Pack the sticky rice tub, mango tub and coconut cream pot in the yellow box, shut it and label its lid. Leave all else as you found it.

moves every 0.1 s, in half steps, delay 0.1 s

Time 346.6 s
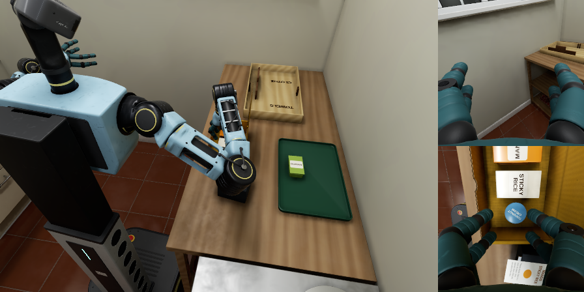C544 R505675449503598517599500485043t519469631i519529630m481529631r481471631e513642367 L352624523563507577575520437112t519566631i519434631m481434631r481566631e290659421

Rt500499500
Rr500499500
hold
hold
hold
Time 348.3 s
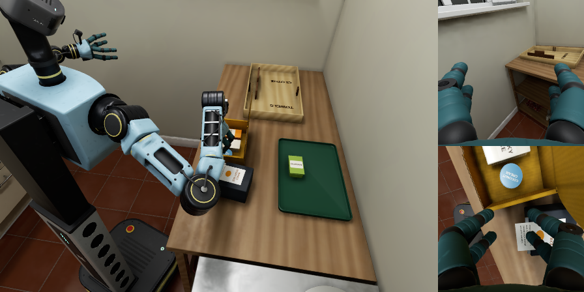C544 R499672427507599516590500457044t519470631i519530631m481530631r481470631e488641348 L376624542583507556554520418112t519566631i519434631m481434631r481566631e287659458

B511536426
B512537423
B512538421
B512539419
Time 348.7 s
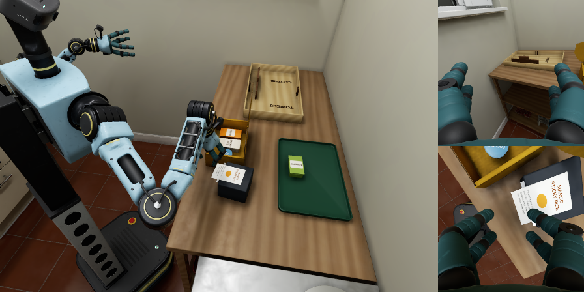C544 R490672410511599513576500435044t519470631i519530631m481530631r481470631e457641336 L400624552594507533531520407112t519566631i519434631m481434631r481566631e294659497

B513540417
B513540416
B513540416
B513540417
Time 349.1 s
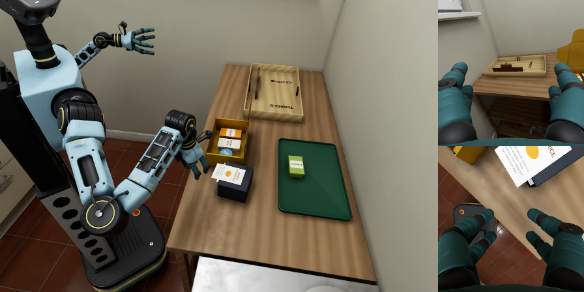C544 R479672397514599510560500420044t519470631i519530631m481530631r481470631e434641332 L423624556599507511509520402112t519566631i519434631m481434631r481566631e305659522

B513540418
B512539419
B512538421
B512537424
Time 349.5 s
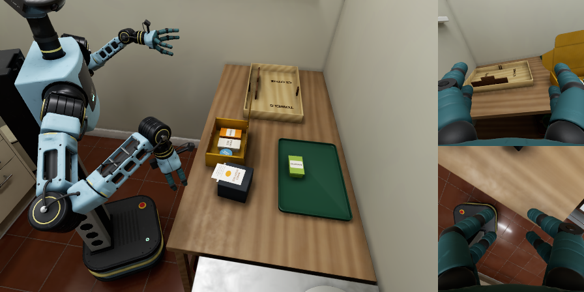C544 R464672386516599507539500408044t519470631i519530631m481530631r481470631e404641334 L449624554599507486485520403112t519566631i519434631m481434631r481566631e326659550

B511535427
B510533431
B509531436
B509529441
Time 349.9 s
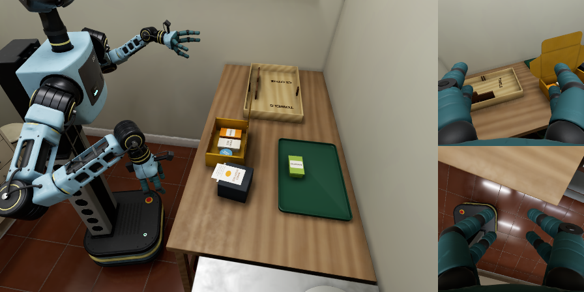C544 R447672380517599503515500401044t519470631i519530631m481530631r481470631e373641345 L472624546593507463462520410112t519566631i519434631m481434631r481566631e356659574

B508526446
B507524451
B506521457
B505517464
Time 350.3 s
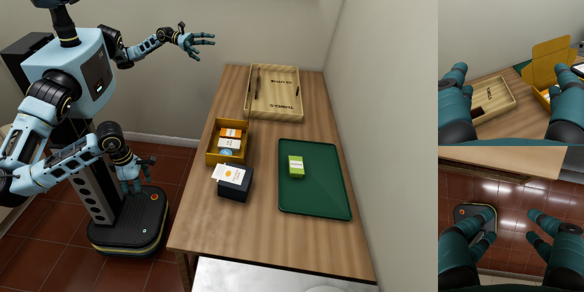C544 R437672378517599500502500400044t519470631i519530631m481530631r481470631e360641352 L485624539587507451450520416112t519566631i519434631m481434631r481566631e371659582

B504514471
B503511477
B502508484
B501504491
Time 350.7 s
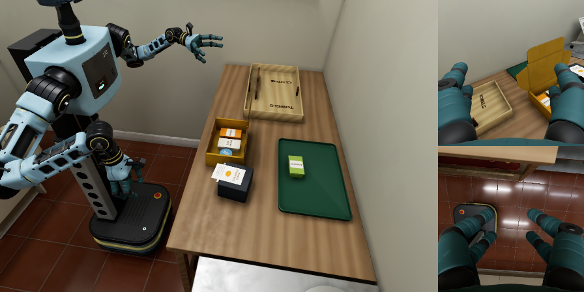C544 R430672377517599499493500400044t519470631i519530631m481530631r481470631e350641360 L492624533582507443443520420112t519566631i519434631m481434631r481566631e385659587

hold
hold
hold
hold
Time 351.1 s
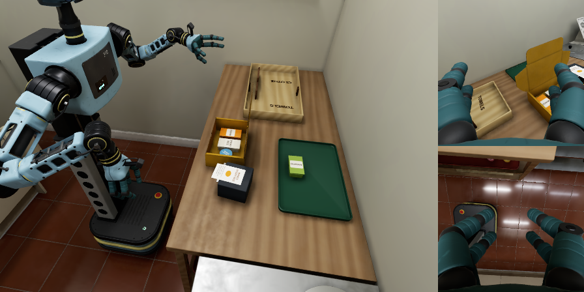C544 R430672377517599499492500400044t519470631i519530631m481530631r481470631e350641360 L492624533582507443443520421112t519566631i519434631m481434631r481566631e385659587

hold
E501500
E516500
E544500
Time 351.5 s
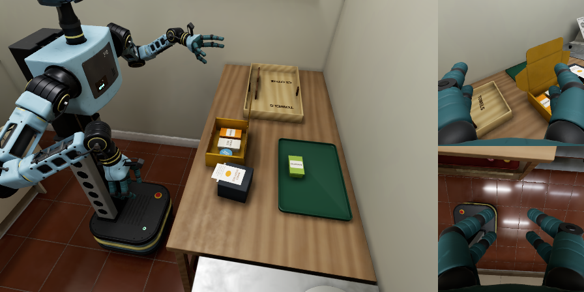C544 R430672377517599499492500400044t519470631i519530631m481530631r481470631e350641360 L492624533582507443443520421112t519566631i519434631m481434631r481566631e385659587

E577500
E602500
E609500
E597500
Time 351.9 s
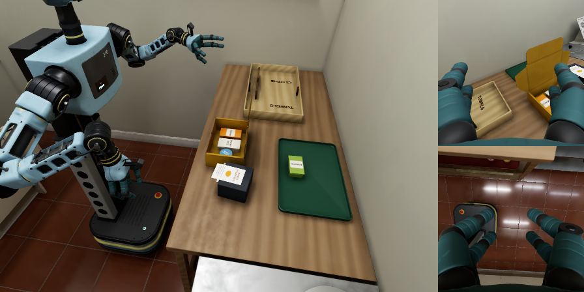C544 R430672377517599499492500400044t519470631i519530631m481530631r481470631e350641360 L492624533582507443443520421112t519566631i519434631m481434631r481566631e385659587

E567500
hold
hold
hold
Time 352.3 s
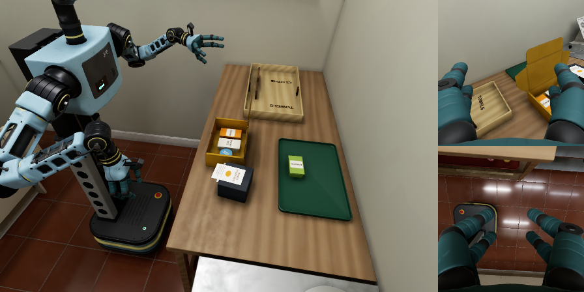C544 R430672377517599499492500400044t519470631i519530631m481530631r481470631e350641360 L492624533582507443443520421112t519566631i519434631m481434631r481566631e385659587

hold
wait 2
R509498504507498497500 L504490499490502500500t500498500i500503500m500503500r500497500
R522496510515496493500 L514478499478504500500t500488500i500512500m500512500r500488500
R546494518526492487500 L528458499457508500500t500488500i500512500m500512500r500488500
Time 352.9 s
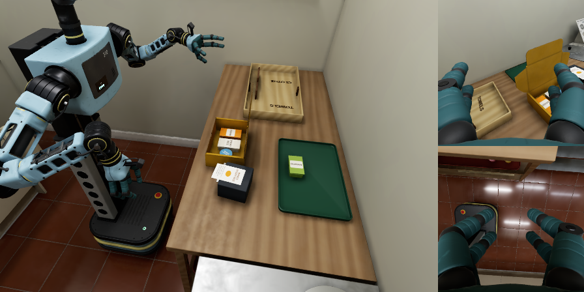C544 R431672377518598501493502400044t519470631i519530631m481530631r481470631e350641360 L493623533581505442442518420112t519564631i519436631m481436631r481564631e385659587

R568490526535486481500 L544440498439512501500t500489500i500511500m500511500r500489500
R589486532542480476500 L559422501417516503500t500489500i500511500m500511500r500489500
R603480540546476471500 L571412507403518506500t500489500i500511500m500511500r500489500
R612474544543474470500 L578410514396518509500t500489500i500511500m500511500r500489500
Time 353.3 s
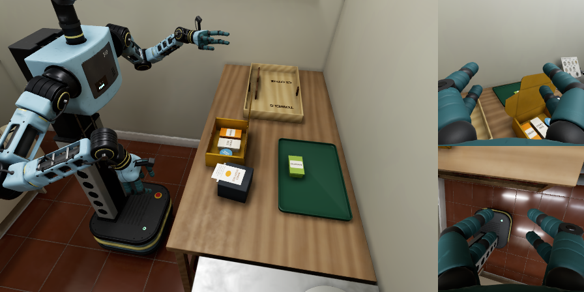C544 R443670382526594523503523403044t519470631i519530631m481530631r481470631e355640359 L501612532577484438436487424082t519548631i519450631m481450631r481550631e394661584

R614470546537474469500 L583414521395516515500t500489500i500511500m500511500r500489500
R614466546529474468500 L586426527394516522500t500489500i500511500m500511500r500489500
R613464548522474467500 L589438532395518526500t500490500i500511500m500511500r500489500
R611462553516472466500 L592452534396518532500t500495500i500505500m500505500r500495500
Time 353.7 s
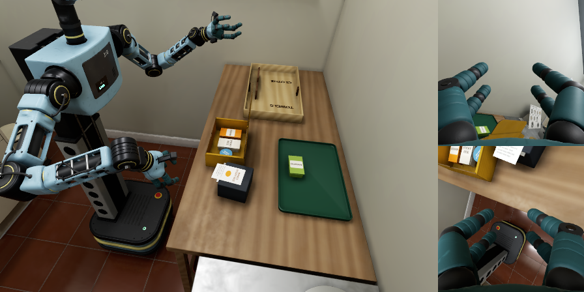C544 R463665390536581546523540411044t519470631i519530631m481530631r481470631e367639357 L516598536574456450434441454055t519535631i519463632m481463632r481537632e410665575

R612462554510472468500 L595462531399518537500t500497500i500505500m500505500r500495500
R613462558504474469500 L595476529400520541500t500496499i500505499m500505499r500495499
R611462561498474470500 L592492534400518543500t500492498i500512498m500512498r500488498
R611462563493474473500 L590510534403518547500t500500499i500501500m500501500r500499500
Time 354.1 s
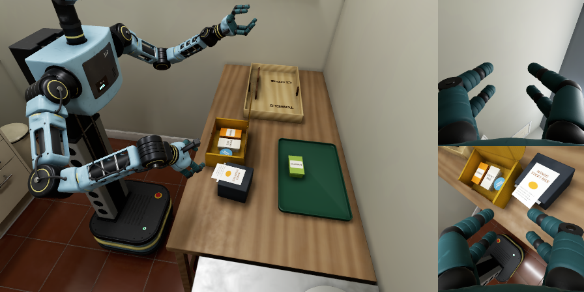C544 R482659399541571557544540419044t519470631i519530631m481530631r481470631e386645362 L533591540580448470448415508043t519529631i519470631m481470631r481530631e422656577

R611464561487474472500 L589524530404518552500t500503500
R611468561479476473500 L585532517406518554500t500504501
R611474561473476475500 L579540508406518554500i500498500m500498500r500502500
R602480556467478476500 L569546497406518554500
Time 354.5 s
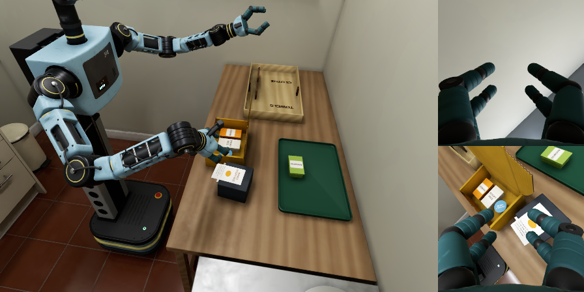C544 R502654410542570558561526425044t519470631i519530631m481530631r481470631e405644372 L549595545591461487476424560043t519530631i519470631m481470631r481530631e431642581

R589486551463480478500 L559552491407516556500
R568490538468486483500 L548556485407514556500
R547492524475490488500 L539560479407512556500
R525496512 L529562472405508556500
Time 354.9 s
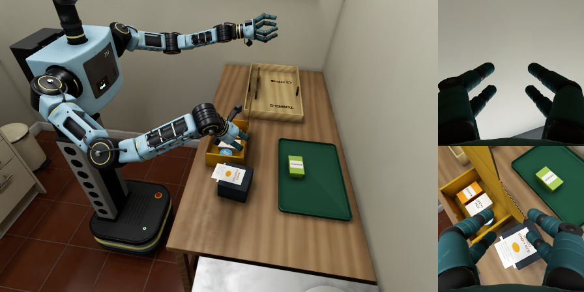C544 R517652417543575549571505430044t519470631i519530631m481530631r481470631e420637382 L560605544599486493502465594044t519530631i519470631m481470631r481530631e437636578

R509498504493498495500 L520564468407506558500
L511564463407502558500
L503566461407498558500
L494564458409494560500
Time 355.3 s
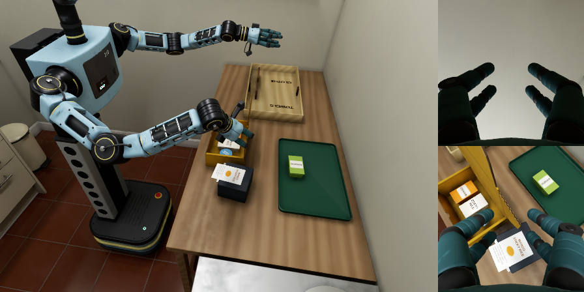C544 R519652418544577547572500431044t519470631i519530631m481530631r481470631e423635385 L564616539598516490507523597044t519530631i519470631m481470631r481530631e442634572

L486564458410490562500
L477562455412486561500
L471560453414482563500
L465558452416478564500
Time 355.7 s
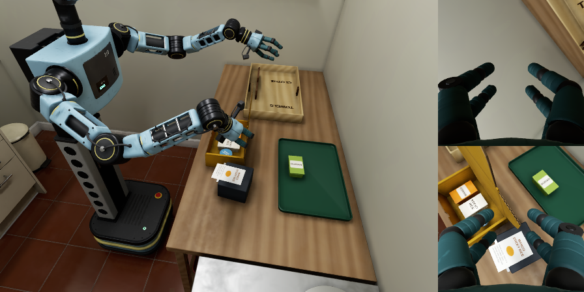C544 R519652418545576547572500431044t519470631i519530631m481530631r481470631e423635385 L562628532589542480484569571044t519530631i519470631m481470631r481530631e445636566

L458554449419474568500
L452552448421470570500
L447548447426466571500
L441546448430464574500
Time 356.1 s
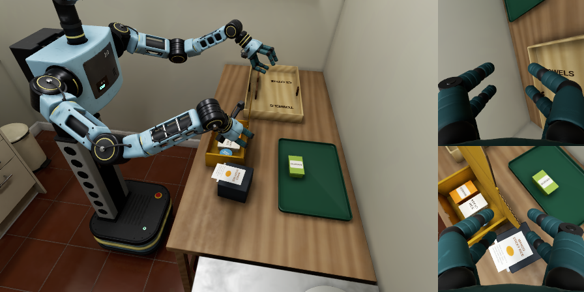C544 R519652418545576547572500431044t519470631i519530631m481530631r481470631e423635385 L555638523572561467445579527044t519530631i519470631m481470631r481530631e448637559

L438542451433462576500
L434538449437460579500
L432536450442458580500
L435532455451460576500
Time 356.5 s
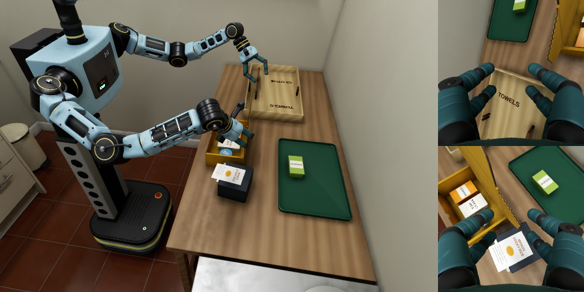C544 R519652418545576547572500431044t519470631i519530631m481530631r481470631e423635385 L544646513550573454414548484044t519530631i519470631m481470631r481530631e448639554

L440526460458464569500
L454518472469472553500
L466512480480480536500
L480506490490490520500
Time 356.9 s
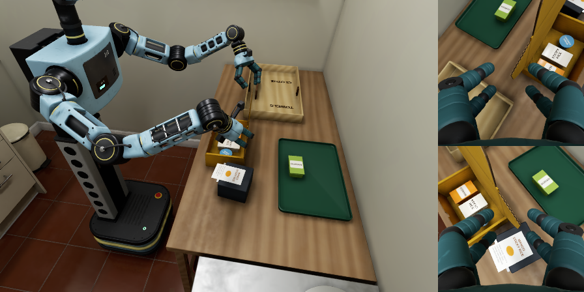C544 R519652418545576547572500431044t519470631i519530631m481530631r481470631e423635385 L534651507531577444409507458044t519530631i519470631m481470631r481530631e448642550

hold
hold
hold
L498498500
hold
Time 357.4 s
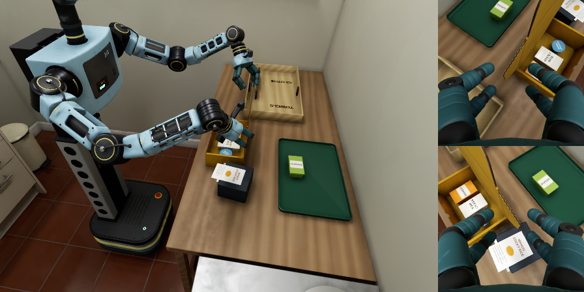C544 R519652418545576547572500431044t519470631i519530631m481530631r481470631e423635385 L533652506528577442410500456044t519530631i519470631m481470631r481530631e448642549

R496498501
hold
R496498499
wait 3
R499506504 L497504494
R501512508 L498512488
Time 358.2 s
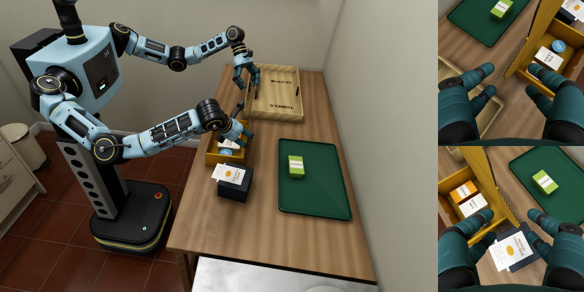C544 R519652418545576547572500431044t519470631i519530631m481530631r481470631e423635384 L533652506528577442410500456044t519530631i519470631m481470631r481530631e448642549

R505524513 L502522477
R509534517 L505532471
R514540522 L508540466
R519540523500502500500t500505500i500495500m500495500r500505500 L510542466t500495500i500505500m500505500r500495500
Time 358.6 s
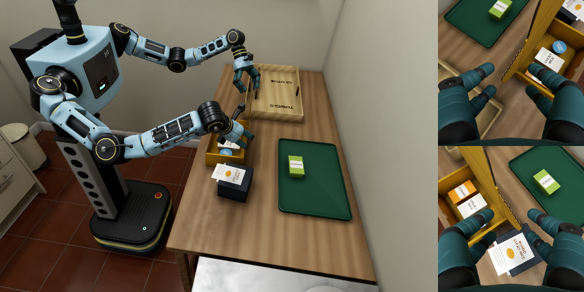C544 R520655420544576547572500431044t519470631i519530631m481530631r481470631e423636386 L533655503528577442410500456044t519530631i519470631m481470631r481530631e448643547

R516532521 L509536472
R511524516t500505500i500495500r500505500 L507524480t500495500i500505500m500505500r500495500
R508514509t500505500i500495500m500496500r500505500 L504514489t500495500i500505500m500505500r500495500
Rt500505500i500495500m500496500r500505500 L503504493t500495500i500505500m500505500r500495500
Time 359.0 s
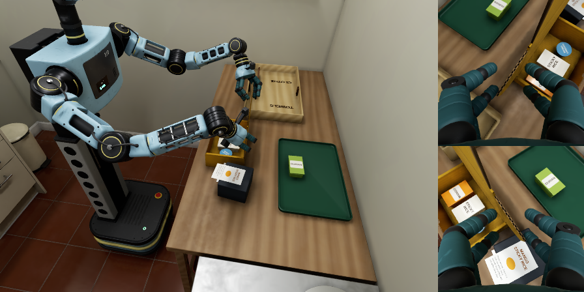C544 R524662424545577546572500430034t519475631i519525631m481526631r481475631e425637390 L536662497528577442410500456034t519525631i519475631m481475631r481525631e448644543

Rt500505500i500495500m500496500r500505500 L500500498t500495500i500505500m500505500r500495500
R496498501t500505500i500495500m500496500r500505500 Lt500495500i500505500m500505500r500495500
R494498501t500505500i500495500m500496500r500505500 L494498501t500495500i500505500m500505500r500495500
R492498501t500505500i500495500m500496500r500505500 L492498501t500501500i500505500m500501500r500495500
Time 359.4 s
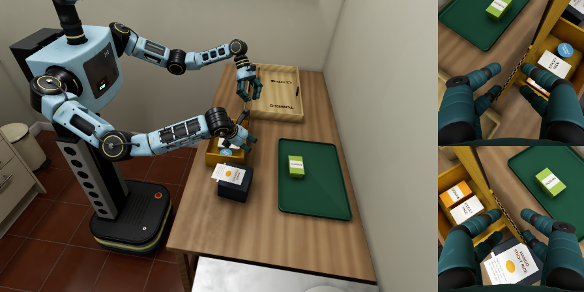C544 R525662424545577546572500430023t519480631i519520631m481522631r481480631e425637390 L536662497528577442410500456024t519520631i519480631m481479631r481520631e449644543

R490498502t499500500i500495500m500501500r500505500 L488498502i500505500m500499500r500495500
R488498502t500499500i500495500r500505500 L488498502t500502500i500505500r500495500
R486498503i500495500r500505500 L486498501i500505500r500495500
R485498505i500495500r500505500 L486498499i500505500r500495500
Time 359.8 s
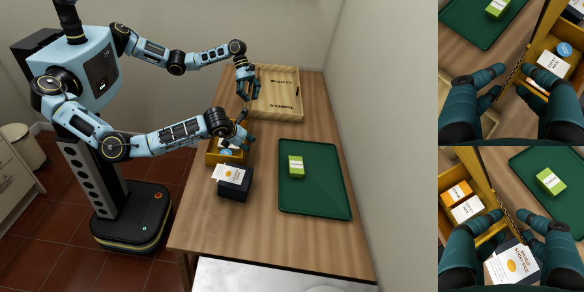C544 R524662424545577546572500430016t518482631i519514631m481522631r481486631e424638390 L535662497528577442410500456019t519521631i519486631m481479631r481515631e448645544

R485498507i500495500r500505500 L484500499i500505500r500495500
R485498507i500495500r500505500 L484498499i500505500r500495500
R487498506i500495500r500505500 L485498497i500505500r500495500
R489498506500502500500t500501499i500499499m500498499r500501499 L487498496500496500500t500499500i500503500m500502500r500497500
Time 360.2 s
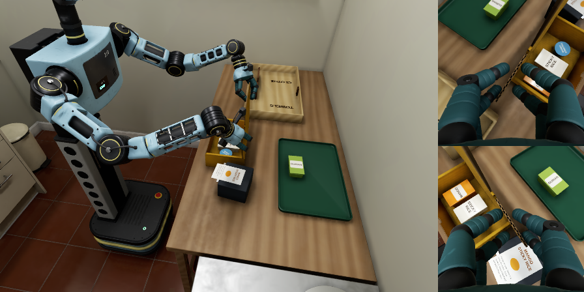C544 R522662425545577546572500430011t519482631i519509631m481524631r481491631e423640388 L533662497528577442410500456013t519521631i519491631m481478632r481509631e447647544

R489498508500512500500t500508497i500490495m500488497r500509495 L487498494500488500500t500492497i500509495m500513496r500491495
R488500510500524500500t500511496i500486492m500482494r500514492 L485498495500476500500t500485494i500518489m500524491r500482489
R486498513500534500500t500508498i500490495m500487496r500510495 L482498491500466500500t500484493i500520487m500526488r500480487
R484498513500540500500t500508497i500491495m500489496r500507496 L482498491500460500500t500485494i500518489m500523489r500484490
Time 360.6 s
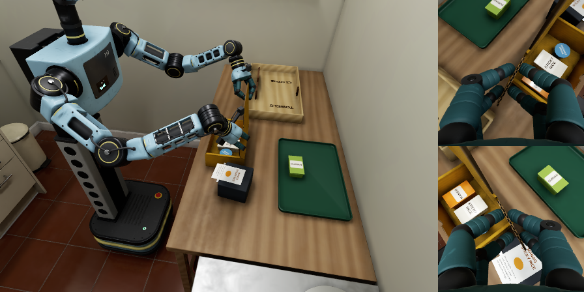C544 R520662426547577543567500426001t519485630i519502629m481518630r481500627e421641387 L531662496532577444413500450001t519516630i519499628m481484630r481500628e445650545

R484498515500544500500t500510496i500488493m500487495r500507496 L482498489500456498500i500519488m500523489r500484490
R487498517500546500500t500511495i500485491m500485494r500510494 L483498487500454498500
R489498518500548500500t500512495i500482489m500482493r500512493 L485498484500452500500i500519487
R491498520500548500500t500513495i500479487m500479491r500514491e505506513 L485498483498452500500i500520487
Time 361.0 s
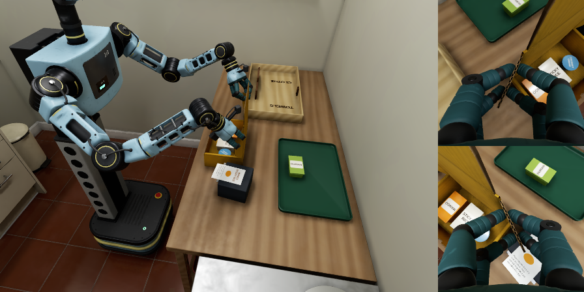C544 R518662428557577530547500412000t519487629i519503629m481517629r481502626e419645386 L529662495545577455428501430000t518514629i519499628m481485630r481499627e441656545

R492498522502546498500t500513494i500478485m500478490r500515490 L484498481498454498500
R492498524502546498500 L484498481497454496500e488514480
R490498524501546496500 L484498479499454496500t500489495i500522485r500484489
R491500526501546496500t500511495 L484500479499454496500i500522485
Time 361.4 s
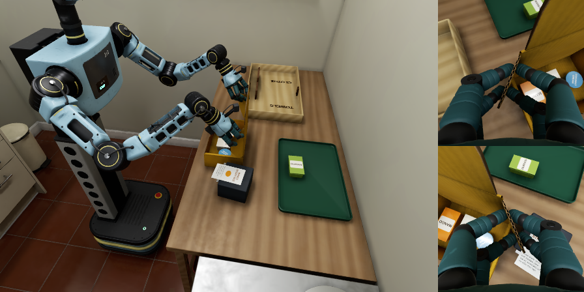C544 R517663429563577513520500402000t519489628i519503629m481516629r481502626e419646388 L527662494556576469451500413000t518512628i519497629m481485630r481499627e438659542

R491502526501546494500i500477485 L484502479497456494500i500521486
R489502527500544490500 L482502479496456491500t500491496
R484506525499542486500t500509496 L478506480495458487500t500492497i500522485m500523489r500483489
R480508526498538480500 L474510480494460481500i500523485
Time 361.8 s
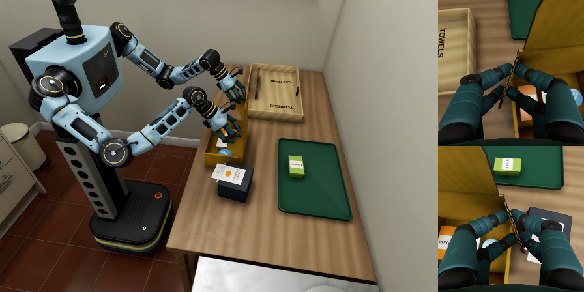C544 R516663432566575495492500400000t519491628i519505629m481516629r481502626e420648393 L525663492565574485477500403000t518510628i519496629m481486630r481499627e435662537

R476514525499532474500 L470514483493468475500t500493497
R472520524498526466500t500508497 L467520486492474467500i500524484
R465526521497516460500t500507497i500475483r500516489 L462526491491484461500e438546526
R463532517494506458500e444556494 L460532493492494457500m500522489
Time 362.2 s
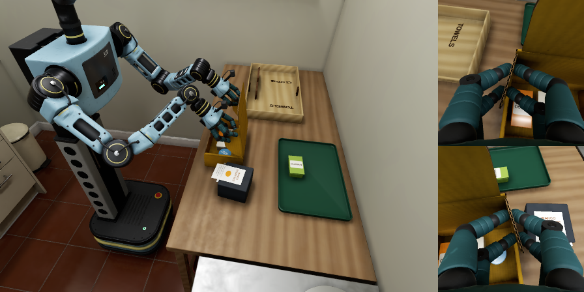C544 R512664434574564479471503404000t519492628i519506630m481516629r481502626e418653397 L521664490577564498499498400000t518510628i519495629m481486630r481499627e429667535

R464534515492496457500i500474483e433560492 L461536497496504456500
R466536512488490459500m500480491e425558492 L463536499500512457500t500494498
R469536508483482463500e424550484 L468538502505520460500t500495498i500525483
R471536505480476467500t500506498e423540478 L472538503510526464500
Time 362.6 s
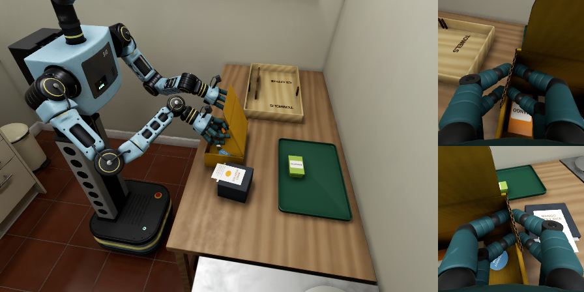C544 R506668436587543476470507405000t519492628i519506630m481515629r481502626e408663395 L515668491590543497500494400000t518509628i519495629m481486630r481500627e416674544

R472538503476472470500t500505498i500473482r500517488e422534476 L474540505512528465500r500483489
R470548502474472472500t500508496i500474484m500480490r500517489e423530478 L473548507514528465500t500493496i500524485r500481488
R468558502474476472500e424530486 L471558507514524467500i500525484e432510539
R475550498476480472500m500485492r500521487e432524496 L477550508514520467500m500515491r500477485e428514509
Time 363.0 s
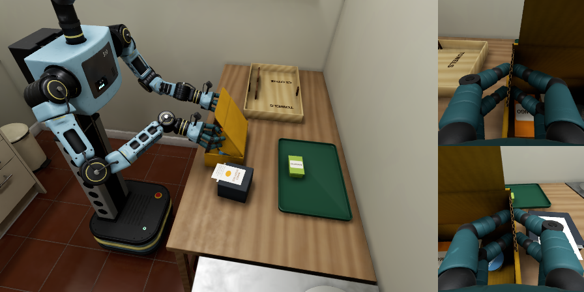C544 R502673436596523485484500401000t519494627i519507631m481510628r481497628e395669392 L510673492596522486485499401000t518508627i519494630m481491628r481505629e407676555

R483544497482486479500i500473483m500488493r500523485e446518504 L485544507511514473500m500513492r500475484e435514488
R487538496485490486500m500490494r500525484e461514507 L489538506511510482500m500511493e448512481
Rm500492495 L494528503m500509495e469508485
Rt500506497m500493497r500527483 Lm500508496r500472482e486504492
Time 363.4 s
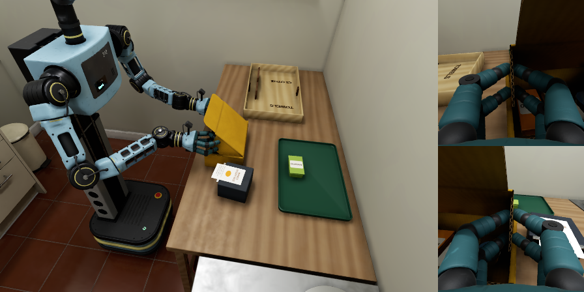C544 R498679437599507492493493401000t519494627i519508631m481507626r481493630e385673392 L507679493597506477477507403000t518508627i519494630m481495626r481508631e396678555

R502512498r500527482
Rm500494497 Lr500471481
Rm500494497r500528481 Lm500507497
hold
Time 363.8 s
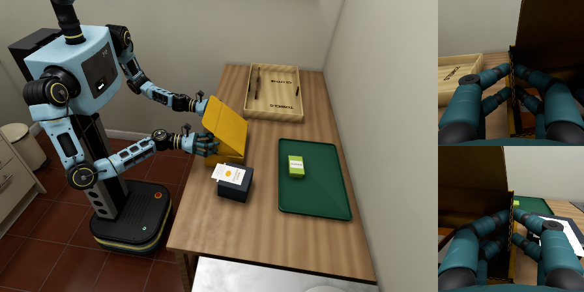C544 R497680437600505493494492401000t519494627i519508631m481507626r481493630e384673392 L506680493597504476476508403000t518508627i519494630m481495626r481509631e394679553

R502500500500500500500
Rm500495498
Rr500530479 Lt500495498m500506497r500470480
Rr500530479
Rt500504498i500483491m500497498r500520488
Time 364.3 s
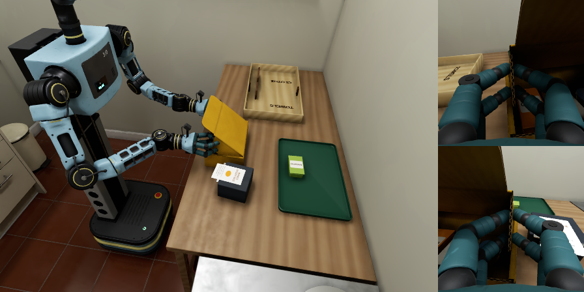C544 R498680437600504493493494400000t519494627i519508631m481507627r481493630e384674392 L506680493597504476476508403000t518508627i519494630m481495627r481509631e393679554

Rt500501500i500497499m500499500r500503499 Lr500470479
Rt500498500i500502500m500502500r500498500 Lr500469479
Rt500497500i500502500m500503500r500497500 Lm500505498
Li500525485
Rm500501500 Lr500469478
R494502501498500500500t500501500m500497500
